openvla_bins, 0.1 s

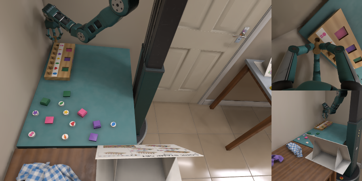R -573 -377 1255, -16 62 76, 40 75 -53, 17, tips 0 -17 151, 15 8 151, -15 8 151. Base. Camera 919, 16 -62 -77

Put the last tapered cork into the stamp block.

127 133 134 128 128 128 3 128 128 128 128 128 128 128 128 128 128 128 128
